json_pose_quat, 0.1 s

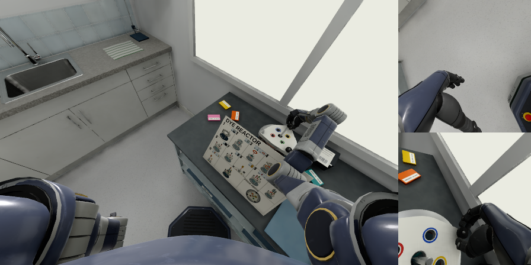R 579 -479 981, 0 -1 -100, 99 -17 0, 23, tips 16 28 124, 25 67 125, 6 66 125, -10 43 56, -22 42 51. L 29 467 594, -38 -44 -81, -38 -72 57, 96, tips 15 12 123, 21 -106 124, 4 -106 125, -13 -107 122, -28 -104 102. Base. Camera 104 3 1570, 57 2 -82, 4 -100 0
{"right": {"position": [0.579, -0.479, 0.981], "rotation": [0.001, 0.764, 0.645, -0.004], "gripper": 0.023, "thumb": [0.016, 0.028, 0.124], "index": [0.025, 0.067, 0.125], "middle": [0.006, 0.066, 0.125], "ring": [-0.010, 0.043, 0.056], "little": [-0.022, 0.042, 0.051]}, "left": {"position": [0.029, 0.467, 0.594], "rotation": [0.276, 0.919, -0.248, -0.134], "gripper": 0.096, "thumb": [0.015, 0.012, 0.123], "index": [0.021, -0.106, 0.124], "middle": [0.004, -0.106, 0.125], "ring": [-0.013, -0.107, 0.122], "little": [-0.028, -0.104, 0.102]}, "base": [0.000, 0.000, 0.000]}

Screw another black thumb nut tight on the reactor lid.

{"right": {"rotation": [-0.002, 0.599, 0.801, -0.001], "index": [0.025, 0.066, 0.125], "middle": [0.006, 0.067, 0.124], "ring": [-0.010, 0.044, 0.055], "little": [-0.021, 0.041, 0.051]}}
